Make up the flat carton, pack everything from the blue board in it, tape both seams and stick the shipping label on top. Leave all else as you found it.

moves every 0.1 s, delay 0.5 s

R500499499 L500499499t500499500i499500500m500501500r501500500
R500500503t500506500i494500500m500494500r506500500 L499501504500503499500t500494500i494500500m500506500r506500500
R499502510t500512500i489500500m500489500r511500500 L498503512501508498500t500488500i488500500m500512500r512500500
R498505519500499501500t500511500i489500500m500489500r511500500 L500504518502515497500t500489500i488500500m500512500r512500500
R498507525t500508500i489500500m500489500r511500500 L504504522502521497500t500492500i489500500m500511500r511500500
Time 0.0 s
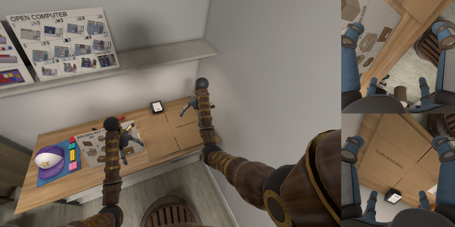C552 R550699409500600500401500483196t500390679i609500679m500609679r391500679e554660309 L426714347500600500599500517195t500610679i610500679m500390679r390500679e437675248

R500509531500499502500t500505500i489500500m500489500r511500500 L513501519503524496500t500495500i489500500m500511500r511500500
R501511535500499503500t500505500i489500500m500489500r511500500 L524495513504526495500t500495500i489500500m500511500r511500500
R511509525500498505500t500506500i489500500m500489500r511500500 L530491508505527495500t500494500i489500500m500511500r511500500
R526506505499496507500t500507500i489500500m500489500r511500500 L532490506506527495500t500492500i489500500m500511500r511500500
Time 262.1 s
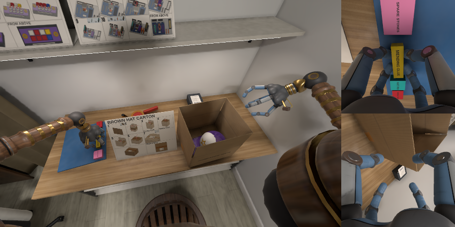C552 R622646383430571511462450578099t500440679i559500679m500559679r440500679e661605271 L372718360500600500452500412034t500528678i528497678m502474677r474502676e341599273

L500474499i486510493m494508497r508494496
L500459499500498500500
L500448499500495500500e491472495
L500442499501486500500e491469495
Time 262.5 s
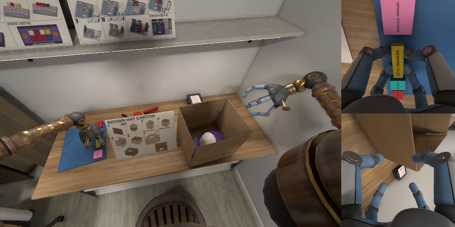C552 R622646383430571511462450578099t500440679i559500679m500559679r440500679e661605271 L372718360500600500452500412035t500528678i529498678m502474677r473501677e341599273

L501441500501476500500e492471494
L502444499501471500500t501492496m493509496r509492496e494476494
L503447500500470500500e496477497
L508448500500469500500e498478501
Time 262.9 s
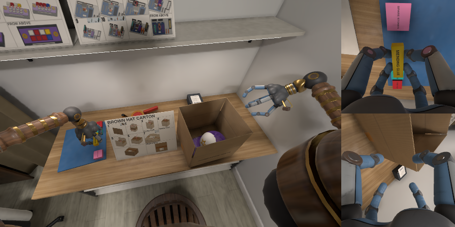C552 R622646383430571511462450578099t500440679i559500679m500559679r440500679e661605271 L372704360500600500454500411036t500528678i529498678m503473678r472502677e338592272

L516449501501469500500m492509496e499478503
L527450501501470500500e502479510
L538452502501470500500e505478518
L547456503501473500500t501492497m491509496r509491496e509481525
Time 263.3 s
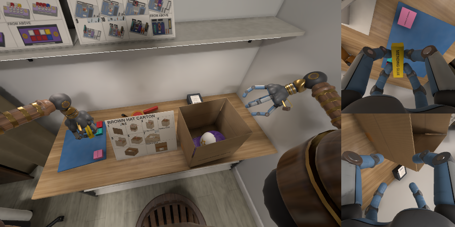C552 R622646383430571511462450578099t500440679i559500679m500559679r440500679e661605271 L372679360498600502488502401036t500528678i529498678m503473678r472502677e334578268

L553460503501476499500e512483530
L556465503501478499500e515483534
L558470503501480499500t501492496e518486537
L560476503501484499500e524490543
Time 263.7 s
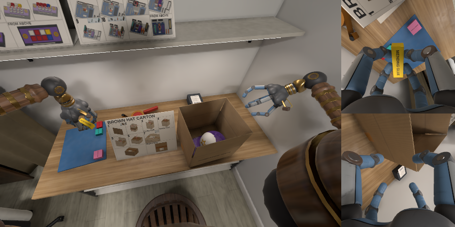C552 R622646383430571511462450578099t500440679i559500679m500559679r440500679e661605271 L382657361497600502535503406036t500528678i529498678m503473678r472502677e333568268

L557482503501488500500e524493541
L535491501500493500500e516497526
L511497500500498499500t501492496m490509495e506500509
hold
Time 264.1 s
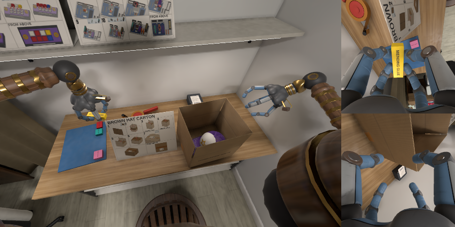C552 R622647383430571511462450578099t500440679i559500679m500559679r440500679e660605271 L405640362496600503566505425036t500528678i529498678m502473678r472502678e338559280

hold
hold
Lt501492496
Lt501492496
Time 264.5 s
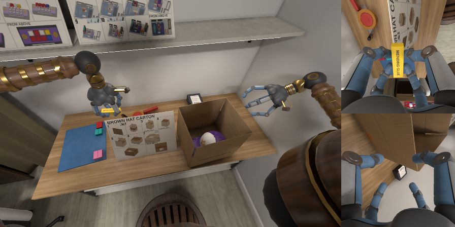C552 R622647382430571511462450578099t500440679i559500679m500559679r440500679e660605270 L424634363494600503577506437036t500528678i529498678m502473678r472502678e346555295

L500500499t501492496
Lt501492496r510490495
Lt501492496
Lt501492496
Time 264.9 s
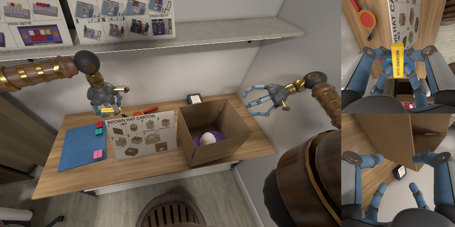C552 R622646383430571511462450578099t500440679i559500679m500559679r440500679e661605271 L424634363496600504577506436036t500528678i528498678m502473677r472502678e347555295

Lt501492496
L515499500500499500500t501492496
L542498502500497500500t501492496
L561499504500497500500t501492496e536499545
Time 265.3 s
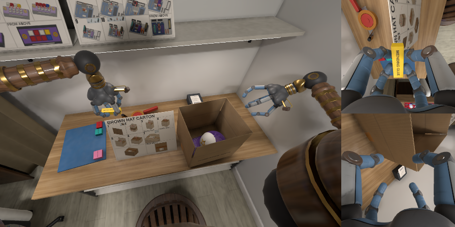C552 R622646383430571511462450578099t500440679i559500679m500559679r440500679e660605271 L424634363495600503577506436036t500528678i528498678m502473677r472502677e346555295

L566500504500498500500t501492496e541498546
L566500503501498500500t501492496e544502544
L564500502501497500500t501492496e548503542
L563500502t501492496e548504538
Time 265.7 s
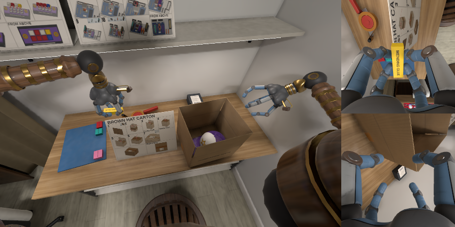C552 R622646383430571511462450578099t500440679i559500679m500559679r440500679e661605271 L430634364496600503578505437036t500528678i528498678m502473677r472502677e348556297

L564500503501498499500t501492496e551504535
L564501503501498499500t501492496e554503532
L565501503501498499500t501492496e557504529
L565500503501498499500t501492496e558503525
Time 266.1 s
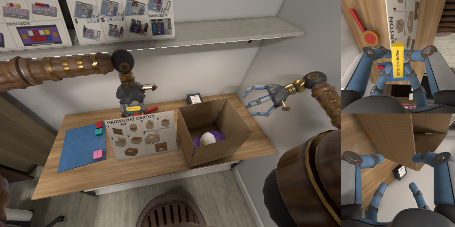C552 R622647382430571511462451578099t500440679i559500679m500559679r440500679e660605270 L459634365495600503580506441036t500528678i528498678m502473677r472502677e365556316

L564500503501498499500t501492496e561506522
L564500503501498499500t501492496e562506518
L564501503501498499500t501492496e564505514
L559510502501498499500t501492496e559508509
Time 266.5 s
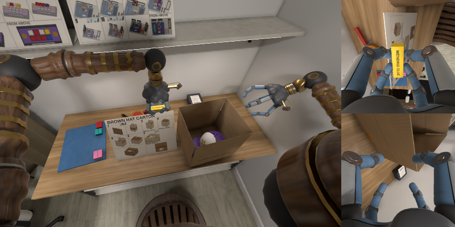C552 R622646382430571511462450578099t500440679i559500679m500559679r440500679e660605270 L488634367494600503582507444036t500528677i528498678m502473677r472502677e389556331

L551524502501498499500t501492496e551516505
Re499502504 L534541502t501492496e538527503
L514555501t501492496e519533500
L500564499t501492496e509536499
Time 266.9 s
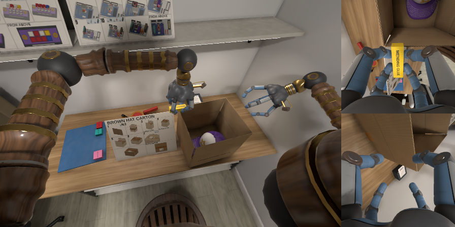C552 R621647382430571511462450578099t500440679i559500679m500559679r440500679e660605270 L517636368494600503584506447036t500528677i528498678m502473677r472502677e415558341

L497566499t501492496e505537497
L497567499t501492496e507538496
L498565500t501492496e508537494
L498565499t501492496e510537493
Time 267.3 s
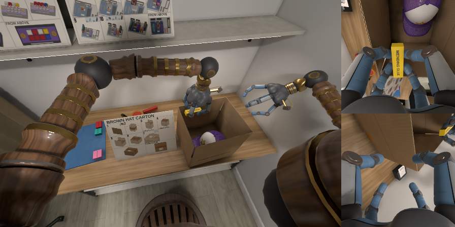C552 R621646382430571511462450578099t500440679i559500679m500559679r440500679e659605270 L536648369494600503586507449036t500528677i528498678m502473677r472502677e437564343

L497563499t501492496e509537491
L496554499t501492497e509533491
L497542499t501492497e508525492
L497531499t501492496e507518494
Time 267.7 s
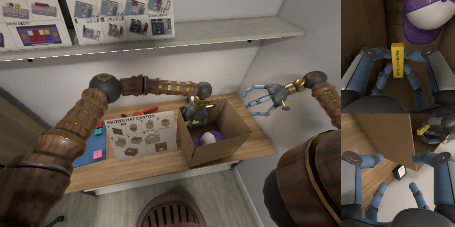C552 R621646382430571511462450578099t500440679i559500679m500559679r440500679e660605270 L537678369494600503586506449036t500528677i528498678m502473677r472502677e442579342

L497521499t501492496
L498516499t501492496
L498515499t501492496
L499514499t501492496
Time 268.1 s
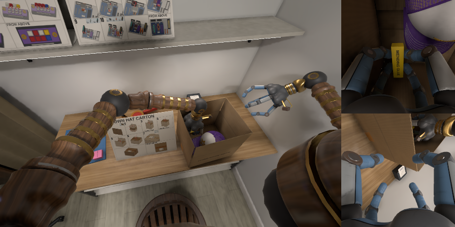C552 R621646382430571511462450578099t500440679i559500679m500559679r440500679e659605270 L537704369494600503586506449036t500528678i528498678m502473677r472502677e446595339

L499513499t501492496
L499509499t501492496
Lt501492496
Lt501492496
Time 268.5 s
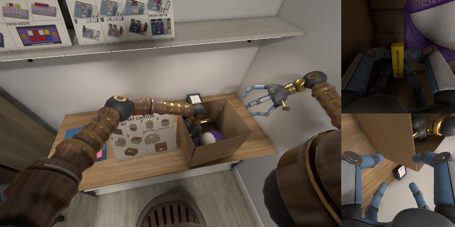C552 R621646382430571511462450578099t500440679i559500679m500559679r440500679e659605270 L536713369495600503586506449036t500528678i528498678m502473677r472502677e448601337

Lt501492496
Lt501492496
Lt501496498i493504497m496505498r505496498
Lt500500501i499500500m500501500r501500500
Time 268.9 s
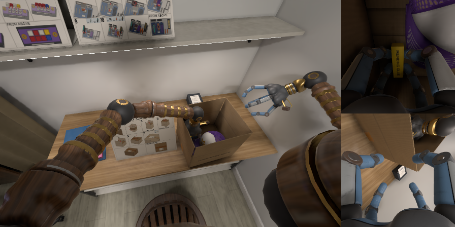C552 R621646382430571511462450578099t500440679i559500679m500559679r440500679e659605270 L536718370495600504586506449036t500528678i528498678m502473677r472502677e449605335

Lt500501500i501500500m500499500r499500500
Lt500502500i501501500m499498500r498499500
Lt500502499i502502499m499498499r497499499
Lt500503500i502502500m499497500r497499500
Lt500510501i510502500m498490501r490498501
Lt500519501i518503500m498484501r485498501
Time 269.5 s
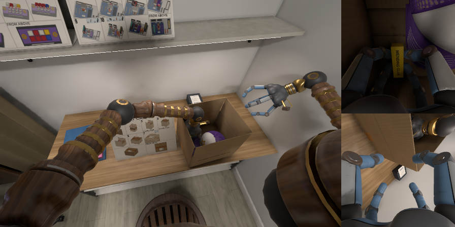C552 R621646382430571511462450578099t500440679i559500679m500559679r440500679e659605270 L536718370495600504586506449037t500529678i529497679m503472678r472503678e449605335

Lt500522501i516502500m498485501r485498501
Lt500518500i509501500
Lt500512500
Lt500510501m500496500
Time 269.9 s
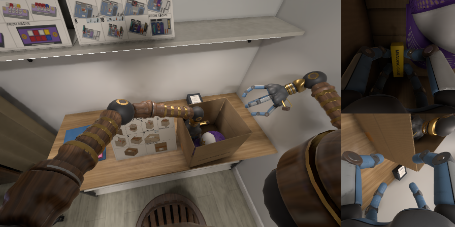C552 R621646382430571511462450578099t500440679i559500679m500559679r440500679e659605271 L536718370495600504586506449042t500531677i532497678m503470677r469502677e449605335

Lt500509502i504498500
Lt500508503i504498501m501496500
L499494498m501496500e504495502
L499482498t500507504m501496501
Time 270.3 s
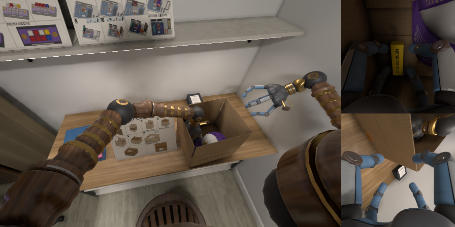C552 R621646382430571511462450578099t500440679i559500679m500559679r440500679e660605271 L536718370495600504586506449075t500549677i546501678m500455679r453500679e449605335

L500464499m501497501
L499449499t500494500i499500500e492474509
L499440499t500491499m500501500e492467510
L499434499m500502500e492466509
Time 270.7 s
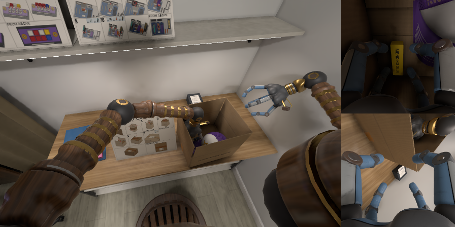C552 R621646382430571511462450578099t500440679i559500679m500559679r440500679e660605271 L536718369495600504586506449078t500551677i548501679m499453678r452500679e449604335

L499432499e494464508
L500431500e495465506
L500431500e498464505
L499431499e499463504
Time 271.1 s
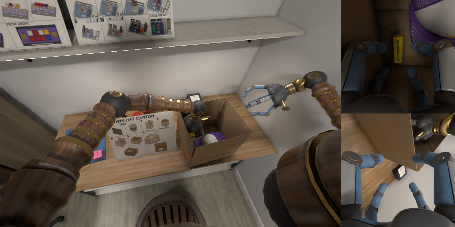C552 R621646382430571511462450578099t500440679i559500679m500559679r440500679e659605270 L536701369495600504586506449085t500554680i549499679m500449679r452500679e445596338

L495432498e495467502
L487434496e488468501
L471446493499501500500e475472499
L452466488499503500500e457482496
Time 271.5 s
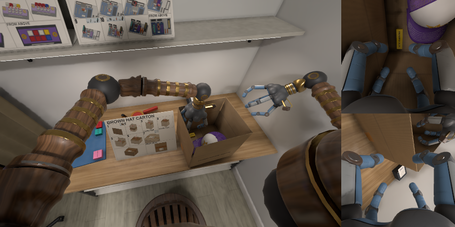C552 R621646382430571511462450578099t500440679i559500679m500559679r440500679e659605270 L536671369496600505586506449078t500549679i549500679m500451679r452500679e440580342

L438483486499503501500e443489491
L432493485499503501500e440493487
L432497485499504501500e439497483
L433497485498504501500e442499480
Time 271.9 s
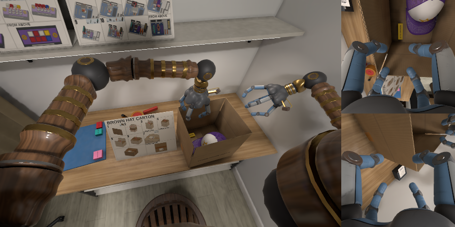C552 R621647382430571511462450578099t500440679i559500679m500559679r440500679e659605270 L532643368496600505585506448078t500549679i549500679m500451679r452500679e435565343

L432499484498503501500e441500475
L432498484499503501500e441498470
L432498484499504501500e444496466
L432498484499504501500e446497462
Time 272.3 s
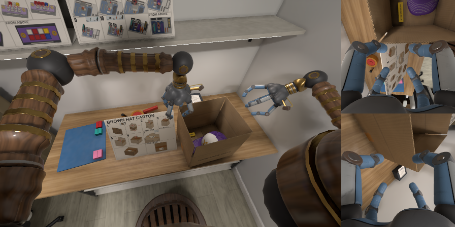C552 R621645382430571511462450578099t500440679i559500679m500559679r440500679e660605270 L506635363496600505583506444078t500549679i549500679m500451679r452500679e410557340

L448498488499503501500e461500470
L475499494e485499487
hold
L501500500
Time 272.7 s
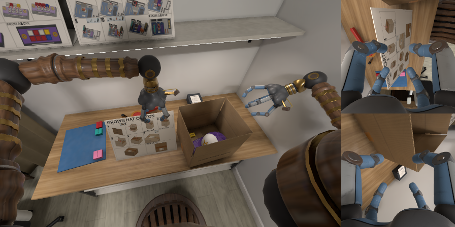C552 R622646382430571511462450578099t500440679i559500679m500559679r440500679e660605270 L477635357496600505579506439078t500549679i549500679m500451679r452500679e382556328

hold
L483499494
L455498488500502500500
L435498485500504500500e455499452
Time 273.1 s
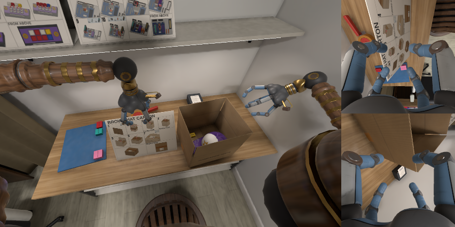C552 R622646383430571511462450578099t500440679i559500679m500559679r440500679e661605271 L461635354496600504577506436078t500549679i549500679m500451679r452500679e366555316

L431499484500504500500e457498447
L433502484499506500500e463499446
L436507485498510500500e467502445
L439513486498517501500
